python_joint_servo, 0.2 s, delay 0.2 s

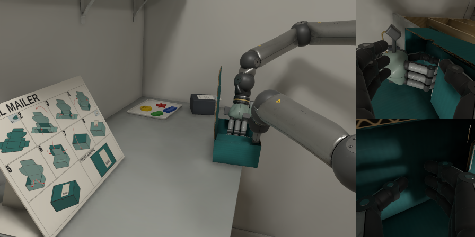R joints 85 43 -108 93 -51 10 50, 537 -148 876, 0 39 -92, -3 92 39, 24, tips 0 -20 143, 23 21 147, 0 21 146, -23 21 147. L joints 48 35 -66 107 -41 -1 53, 473 -104 979, 6 -88 -47, -4 47 -88, 74, tips 0 46 145, 23 -47 147, 0 -46 146, -23 -46 146. Torso joints 790. Base. Camera 494 920 1325, 23 -92 -33, -96 -26 7
right.servo_j([1.483, 0.742, -1.892, 1.631, -0.884, 0.170, 0.864])
right.gripper.move(0.024)
right.move_thumb(0.000, -0.020, 0.143)
right.move_index(0.023, 0.021, 0.147)
right.move_middle(0.000, 0.021, 0.146)
right.move_ring(-0.023, 0.021, 0.147)
left.servo_j([0.834, 0.603, -1.159, 1.861, -0.711, -0.018, 0.919])
left.gripper.move(0.074)
left.move_thumb(0.000, 0.046, 0.145)
left.move_index(0.023, -0.047, 0.147)
left.move_middle(0.000, -0.046, 0.146)
left.move_ring(-0.023, -0.046, 0.146)
torso.move(0.790)
base.move(0.000, 0.000, 0.000)

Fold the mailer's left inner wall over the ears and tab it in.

right.servo_j([1.458, 0.738, -1.898, 1.616, -0.860, 0.173, 0.852])
right.gripper.move(0.042)
right.move_thumb(0.000, -0.039, 0.148)
right.move_index(0.023, 0.022, 0.146)
right.move_middle(0.000, 0.022, 0.146)
right.move_ring(-0.023, 0.022, 0.146)
left.servo_j([0.852, 0.685, -1.137, 1.923, -0.699, 0.043, 0.957])
left.gripper.move(0.076)
left.move_thumb(0.000, 0.048, 0.145)
left.move_index(0.023, -0.046, 0.147)
torso.move(0.788)
